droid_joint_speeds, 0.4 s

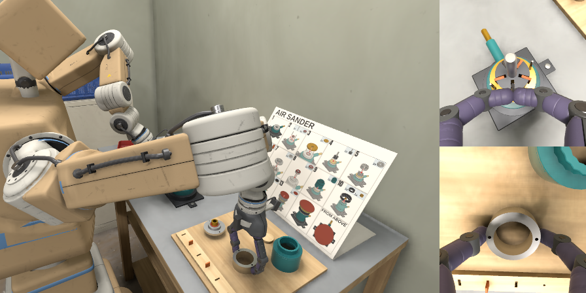R joints 130 49 -132 110 -69 17 -124, 379 -372 27, 0 0 -100, -1 -100 0, 51, tips 0 -34 146, 0 34 146. L joints 127 -9 -107 121 -62 -20 -78, 374 -27 74, 54 -28 -79, -47 -88 0, 0, tips 0 8 129, 0 -6 130. Torso joints 369. Base. Camera 39 -721 524, 53 74 -41, 83 -56 5

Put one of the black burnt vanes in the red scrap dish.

[0.00, 0.00, 0.00, 0.00, 0.00, 0.00, 0.00, 0.71, 0.000, 0.000, 0.000, 0.000, 0.000, 0.000, 0.08, 0.03, 0.08, 0.12, -0.05, 0.05, 0.11, 1.00, 0.000, 0.000, 0.000, 0.000, 0.000, 0.000, 0.000, 0.000, 0.000, 0.000]
